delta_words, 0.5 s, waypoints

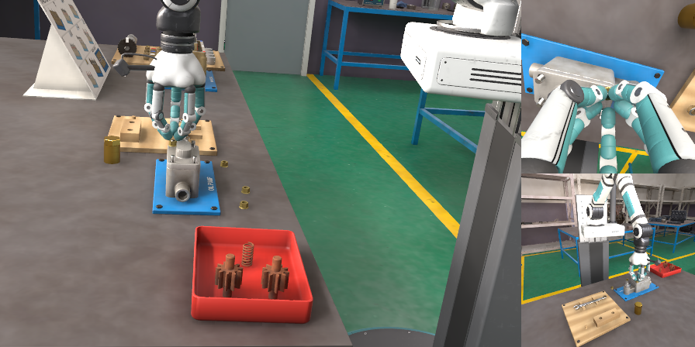R -131 339 1099, 0 100 0, 53 0 85, 15, tips 0 -15 146, 14 -5 147, 9 12 146, -9 13 146, -15 -4 146. Camera 441, 3 35 94, 100 -9 0

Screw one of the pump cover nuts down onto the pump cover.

R right 0 ccw 59 open 1t500500500i501500500m500501500r500499500l499500500
